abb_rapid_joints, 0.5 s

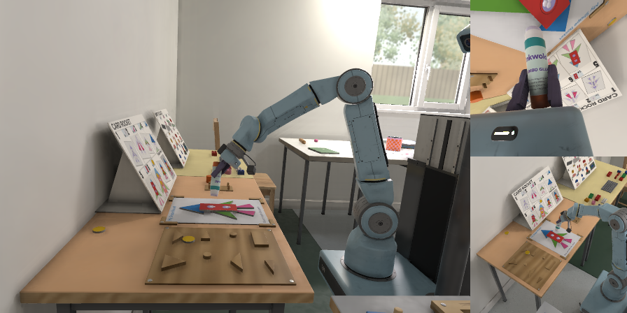R joints 15 11 -3 113 36 32 -35, 566 -91 101, 61 14 -78, 30 87 39, 28. Torso joints 253. Base. Camera 571 870 349, -7 -98 -19, -100 6 6
MoveAbsJ [14.6,11.1,-2.8,113.2,36.1,32.1,-34.6], vmax, fine, tool0;
g_MoveTo 28.5;
Set_torso [253.2];
Set_base [0.0,0.0,0.0];

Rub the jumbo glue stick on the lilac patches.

MoveAbsJ [17.6,12.8,-8.9,115.5,55.8,31.5,-6.5], vmax, fine, tool0;
g_MoveTo 0.0;
Set_base [0.1,0.0,0.0];
